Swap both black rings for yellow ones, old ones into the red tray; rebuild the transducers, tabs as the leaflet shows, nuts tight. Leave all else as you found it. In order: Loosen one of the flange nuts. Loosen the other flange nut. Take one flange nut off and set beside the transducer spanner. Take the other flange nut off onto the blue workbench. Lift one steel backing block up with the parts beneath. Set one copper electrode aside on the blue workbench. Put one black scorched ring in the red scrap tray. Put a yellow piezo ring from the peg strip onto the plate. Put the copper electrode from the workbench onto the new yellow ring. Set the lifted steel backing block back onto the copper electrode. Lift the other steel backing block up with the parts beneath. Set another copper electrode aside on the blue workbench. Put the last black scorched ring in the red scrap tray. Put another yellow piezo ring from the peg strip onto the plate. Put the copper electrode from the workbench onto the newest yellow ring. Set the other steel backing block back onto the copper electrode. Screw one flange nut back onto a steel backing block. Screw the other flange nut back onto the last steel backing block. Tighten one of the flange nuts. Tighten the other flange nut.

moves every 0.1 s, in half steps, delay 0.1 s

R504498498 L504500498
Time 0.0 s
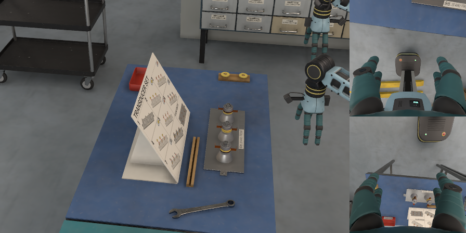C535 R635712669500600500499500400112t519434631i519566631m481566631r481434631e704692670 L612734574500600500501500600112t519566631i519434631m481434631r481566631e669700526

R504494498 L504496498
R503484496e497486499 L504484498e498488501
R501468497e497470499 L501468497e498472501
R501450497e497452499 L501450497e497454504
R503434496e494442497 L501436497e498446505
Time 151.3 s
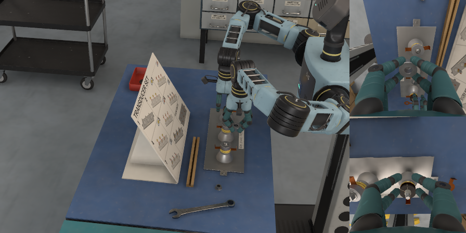C535 R554770658500600499513501599018t519482629i519515628m481525631r481475631e580705729 L560752601500600500401500512008t520512629i519488629m481485630r481515630e583690529

R500426502
R493420509500500502500i500507502
R463438534502500510500m500496500r500504500
R427466565503500518500m500496499r500504499
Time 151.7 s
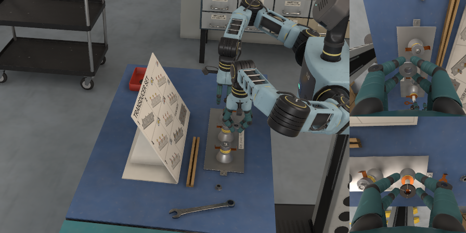C535 R553759658499600499513501599029t519478631i519522631m481526632r481474632e582702729 L560752601500600500401500512008t520512629i519488629m481485630r481515630e583690529

R397494590504500526500m500495499r500505499
R381508603505502530500e532510537
R374514610505502534500m500495498r500505498
R372516610506502536500m500494498r500506498
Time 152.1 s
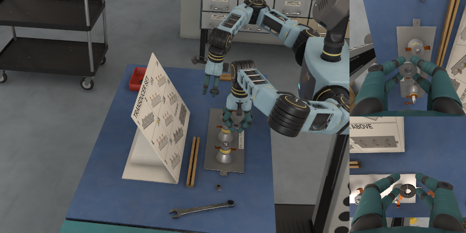C535 R538758671487599501513501599029t519477631i519523631m481525632r481475632e586702734 L560752601500600500401500512008t520512629i519488629m481485630r481515630e583690529

R372516610506500536500
R374518612506500536500r500506498
R372518612506500536500m500494498r500507498
R372518612506502536500m500493498
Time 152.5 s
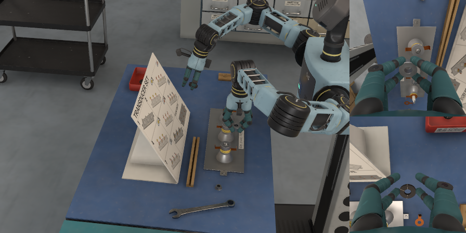C535 R518760687471596503513501599030t519477631i519523631m481525631r481475631e589705738 L560752601500600500401500512008t520512629i519488629m481485630r481515630e584690529

R372518612506502536500
R372518612506502536500r500507498
R372518612508500537500m500492498r500508498e489518492
R374518610508500537500
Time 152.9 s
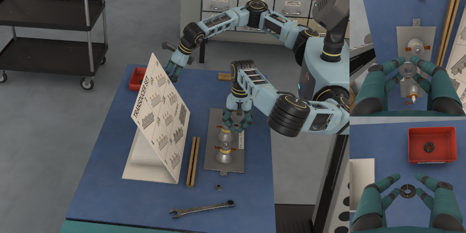C535 R496763706453588505514501599030t519477631i519523631m481525631r481475631e589709739 L560752601500600500401500512008t520512629i519488629m481485630r481515630e584690529

R379516605508500535500
R390514597505500532500m500491498
R410512580505500528500r500509498
R431508562504500522500
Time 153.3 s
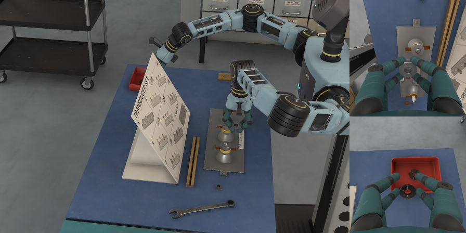C535 R480766720441581507514501599030t519477631i519523631m481525631r481475631e586712736 L560752601500600500401500512008t520512629i519488629m481485630r481515630e584690529

R458504539503500516500m500490498
hold
Rr500510498
Rm500490498
